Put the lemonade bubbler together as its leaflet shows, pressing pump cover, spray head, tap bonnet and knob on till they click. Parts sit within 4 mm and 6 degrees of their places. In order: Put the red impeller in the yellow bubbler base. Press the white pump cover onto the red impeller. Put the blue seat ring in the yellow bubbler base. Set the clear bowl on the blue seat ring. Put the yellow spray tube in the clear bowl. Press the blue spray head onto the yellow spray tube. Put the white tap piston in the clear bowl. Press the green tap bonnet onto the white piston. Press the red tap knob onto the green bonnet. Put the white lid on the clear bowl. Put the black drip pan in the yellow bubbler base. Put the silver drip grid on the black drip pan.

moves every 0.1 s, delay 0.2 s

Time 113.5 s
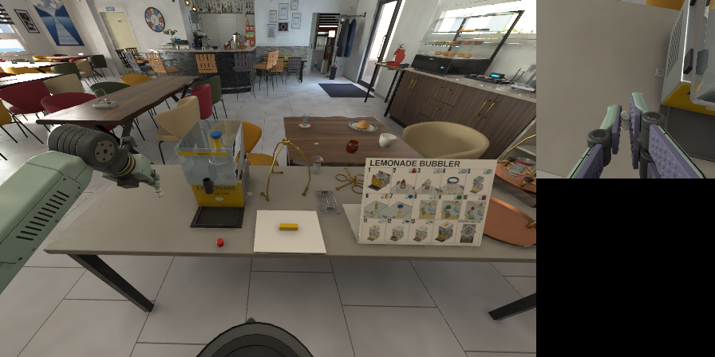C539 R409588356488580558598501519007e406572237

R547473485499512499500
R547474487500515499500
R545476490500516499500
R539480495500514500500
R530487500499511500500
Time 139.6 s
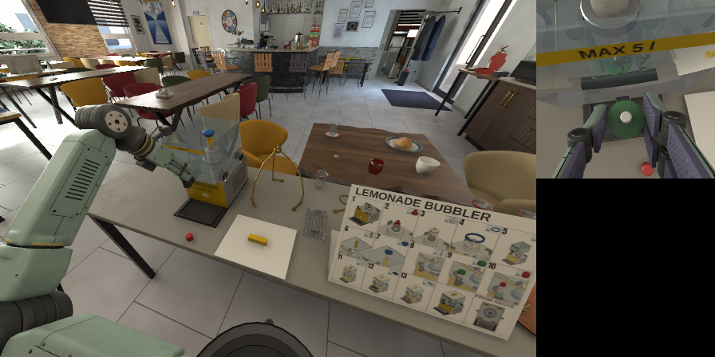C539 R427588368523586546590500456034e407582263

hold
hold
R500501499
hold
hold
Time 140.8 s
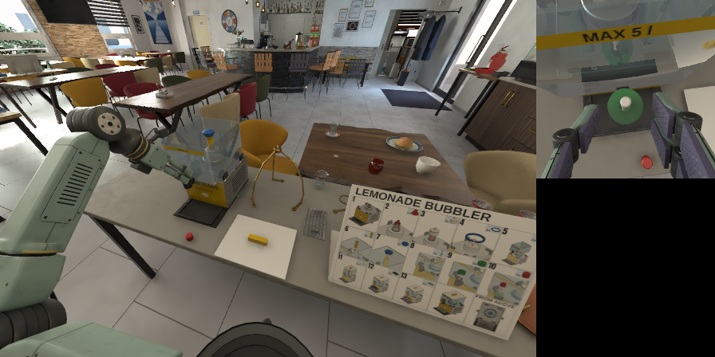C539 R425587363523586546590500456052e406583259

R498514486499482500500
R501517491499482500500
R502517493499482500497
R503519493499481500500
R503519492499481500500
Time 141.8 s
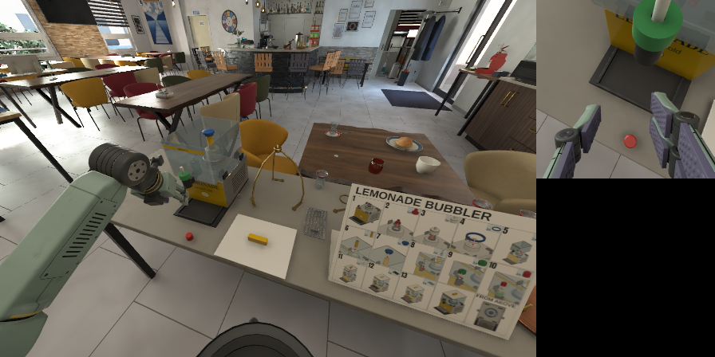C539 R424603349492587549599500517049e405589241

R503523490499482500500
R503524491499482500500
R503526491499483500500
R502526494499489499500
R501525497500494499500
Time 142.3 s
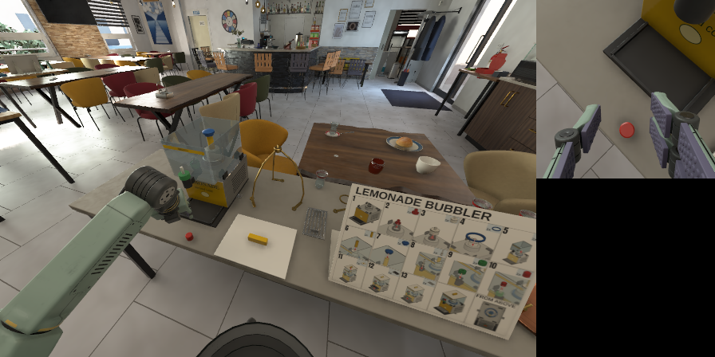C539 R425615344476587543588500548049e406593239

R501516499500498500500
hold
hold
R502512498
R504525497
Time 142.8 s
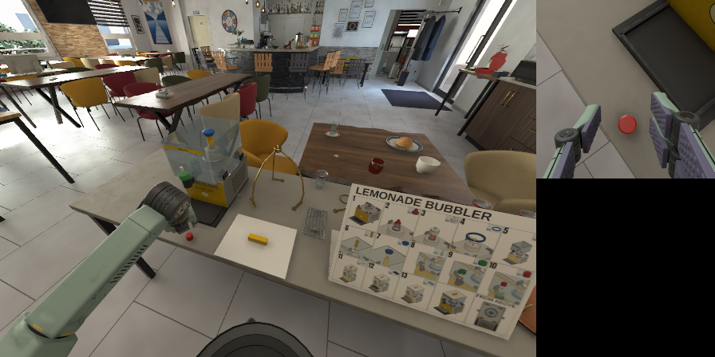C539 R426625342472587540582500557049e407597239

R504531497
R502527499
R500517500
R500506500
hold
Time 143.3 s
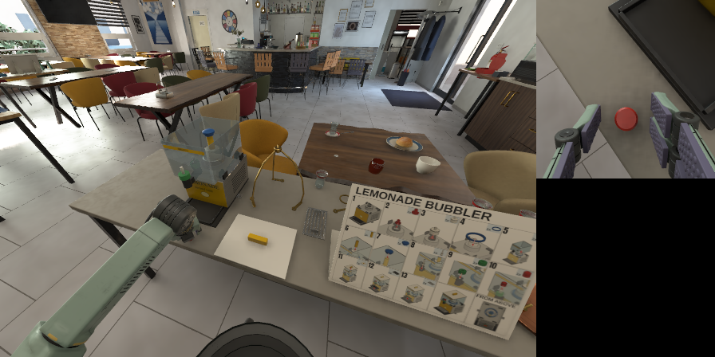C539 R427636341472587540582500557049e408603237

hold
R500500500500500500460
R500500500500500500460
R500500500500500500460
R500500500500500500460
R500500500500500500463
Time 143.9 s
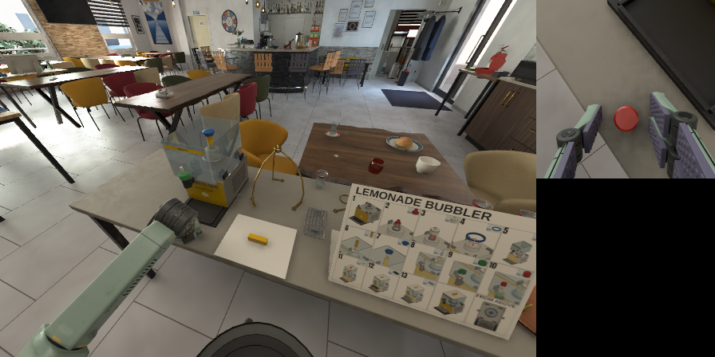C539 R427637341472587540582500557044e408603236

hold
hold
hold
R500498500
R500486500
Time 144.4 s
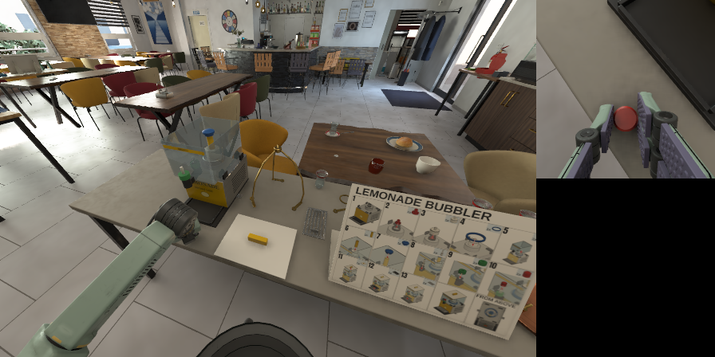C539 R427637341472587540582500557023e408603236

R499472500500502500500e497488504
R498463501500508500500e497484502
R497461502500514500500e497483497
R496462502500518500500
R496467502500519500500
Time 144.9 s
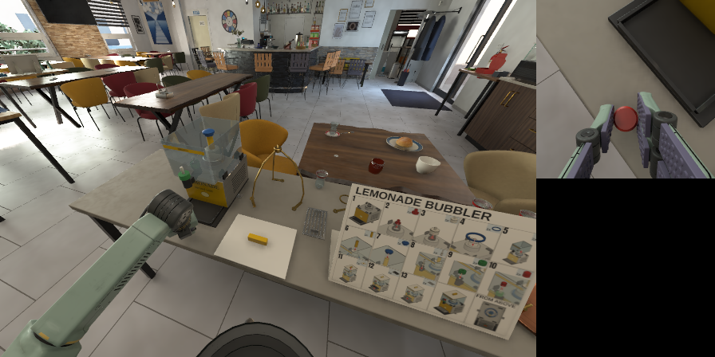C539 R427628341474587541584500554022e407599237

R495468503500519500500
R495468504500519500500
R495465505500518499500
R494461507500519499500
R492456510500519500500
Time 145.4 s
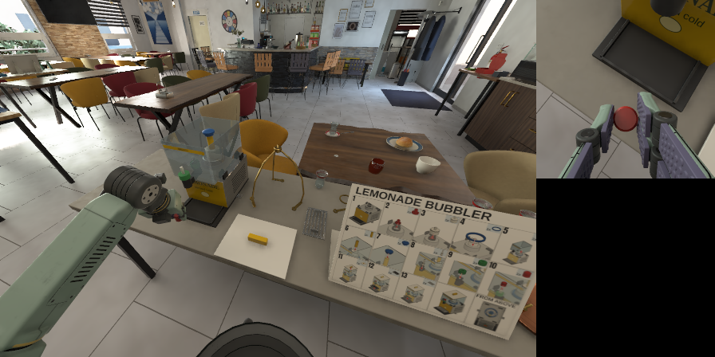C539 R425609343489588547597500523022e406591235

R492454513500518500500
R493454515501518500500
R496458516501519500500
R498464517501519500500
R500470517500518500500
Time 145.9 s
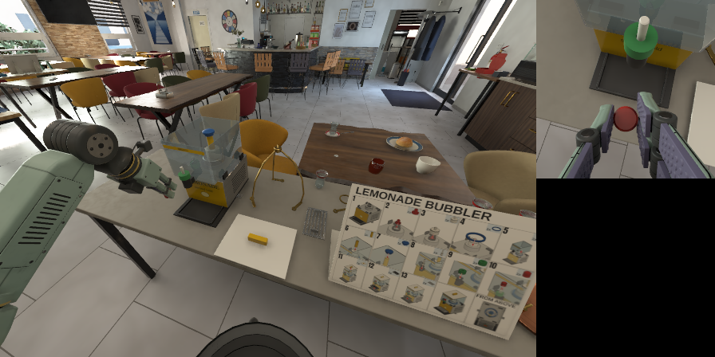C539 R421587348506588548599499489022e405580243

R502477517500516501500
R504484517500513501500
R505494515500508500500
R504501513
R503503509
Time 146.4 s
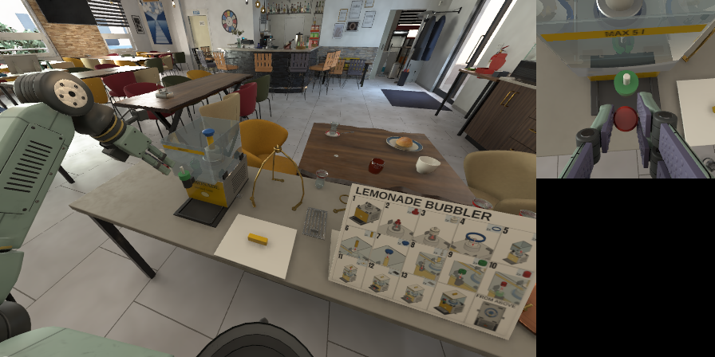C539 R422572357520588544591500460022e406571256

R502503505
hold
R501501501
hold
hold
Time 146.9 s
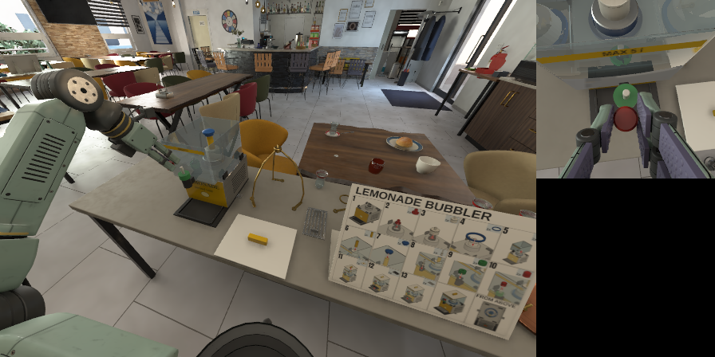C539 R423573361521588543590499457022e407571260

hold
R505502510501500501500
R510504519
R510507519
R506508512
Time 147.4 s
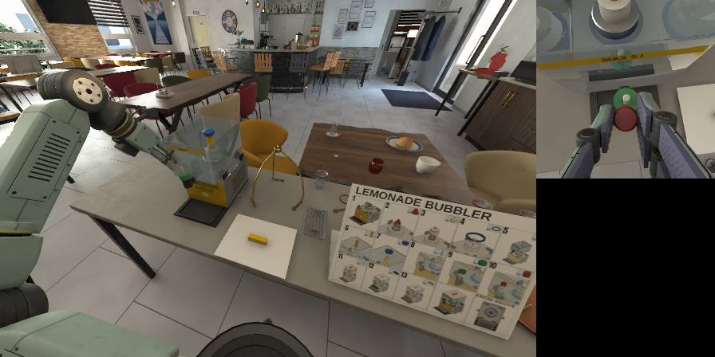C539 R425574364521587544590500457022e407571261

R502508505
R500506501
R500505500
R500505500
hold
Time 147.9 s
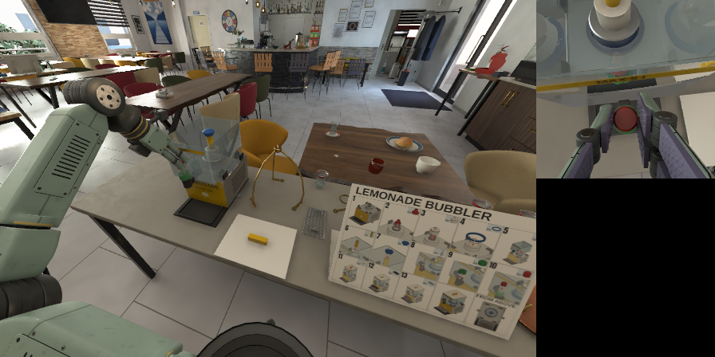C539 R427577368520587544590500457022e408572265

hold
hold
R501505502
R501510503e500509503
R502511504
R502512506
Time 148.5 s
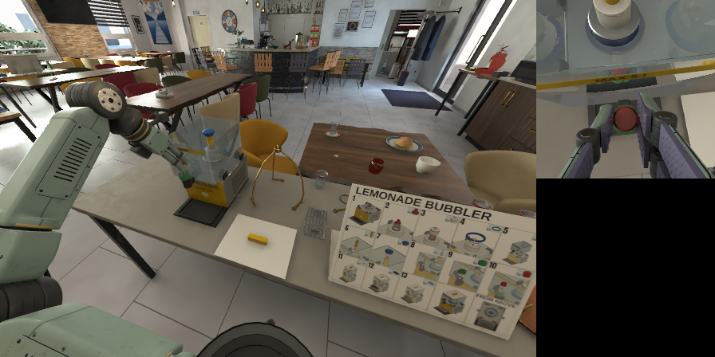C539 R427579368520587544590500457022e408573265

R502513507
R502513507
R502514507
R502512507
R501508504
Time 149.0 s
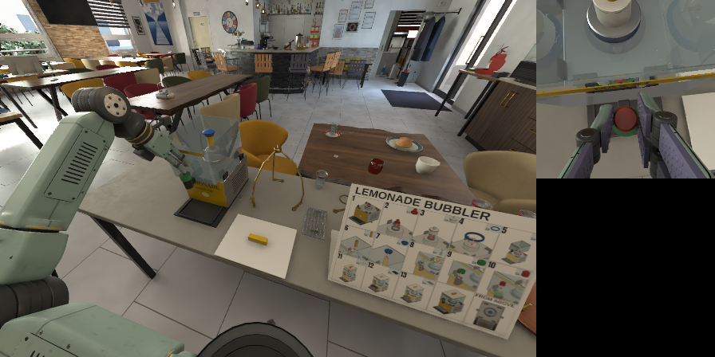C538 R427581369520587544590501457022e408575266

R500503502
R500500500
R500497498
R499494498
R499492499
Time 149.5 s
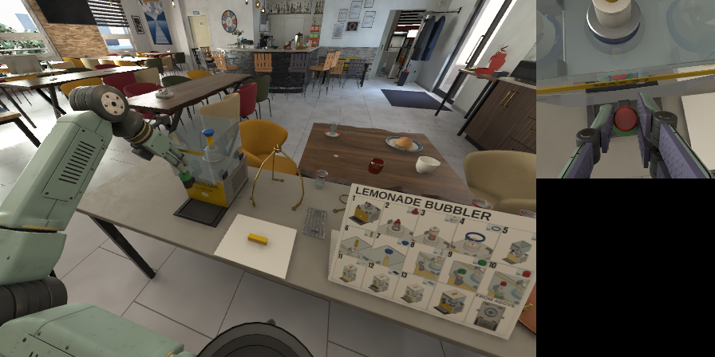C539 R427580369521587544590500457022e408575265

R500489500
R500490499
R500494499
hold
hold
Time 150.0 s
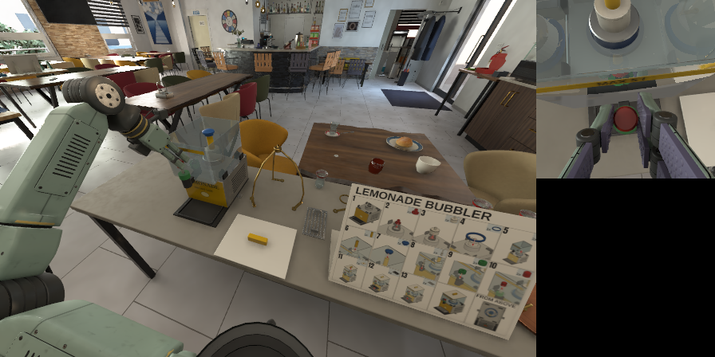C539 R427576368521587544590500457022e408572266

hold
R500503500
R501508500
R501510500
R500509500500500500517
R500506500
